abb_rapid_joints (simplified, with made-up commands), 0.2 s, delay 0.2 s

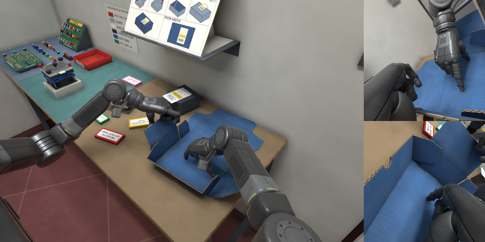R joints 78 25 -85 73 101 -54 -50, 543 -27 12, 7 1 -100, 6 100 2, 73, tips 15 -15 122, 15 104 124, 6 44 74, -10 40 66, -22 39 60. L joints 44 28 -23 97 66 -69 -25, 556 115 110, 20 -27 -94, -54 77 -34, 32, tips 15 -14 107, 16 -78 108, 6 -43 75, -10 -41 66, -22 -39 59. Torso joints 251. Base. Camera 121 -313 643, 59 49 -64, 62 -79 -3
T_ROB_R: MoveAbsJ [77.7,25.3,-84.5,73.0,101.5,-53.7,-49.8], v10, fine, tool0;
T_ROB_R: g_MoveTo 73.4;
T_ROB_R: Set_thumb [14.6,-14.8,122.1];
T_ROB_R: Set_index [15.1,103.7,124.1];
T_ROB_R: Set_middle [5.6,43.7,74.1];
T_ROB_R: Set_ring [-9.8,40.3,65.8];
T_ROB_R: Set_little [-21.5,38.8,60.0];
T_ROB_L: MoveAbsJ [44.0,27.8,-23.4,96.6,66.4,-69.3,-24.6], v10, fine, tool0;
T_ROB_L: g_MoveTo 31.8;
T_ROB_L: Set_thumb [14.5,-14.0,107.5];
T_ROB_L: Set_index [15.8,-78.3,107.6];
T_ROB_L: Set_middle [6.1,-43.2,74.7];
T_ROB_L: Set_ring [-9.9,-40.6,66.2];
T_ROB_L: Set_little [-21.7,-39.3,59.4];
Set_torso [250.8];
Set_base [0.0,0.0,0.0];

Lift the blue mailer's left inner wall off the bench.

T_ROB_R: MoveAbsJ [76.4,24.7,-85.3,71.7,101.1,-53.4,-50.8], v80, fine, tool0;
T_ROB_R: g_MoveTo 58.1;
T_ROB_R: Set_thumb [14.8,-0.7,125.9];
T_ROB_R: Set_index [16.4,91.3,127.1];
T_ROB_R: Set_middle [5.6,43.7,74.2];
T_ROB_R: Set_ring [-9.8,40.3,65.7];
T_ROB_R: Set_little [-21.3,38.8,60.1];
T_ROB_L: MoveAbsJ [47.2,24.7,-25.9,97.3,62.7,-70.4,-19.1], v80, fine, tool0;
T_ROB_L: g_MoveTo 28.6;
T_ROB_L: Set_thumb [18.2,-17.2,105.9];
T_ROB_L: Set_index [16.4,-78.4,107.8];
T_ROB_L: Set_middle [6.1,-43.2,74.8];
T_ROB_L: Set_ring [-10.0,-40.6,65.4];
T_ROB_L: Set_little [-21.3,-39.4,59.1];
Set_torso [250.0];
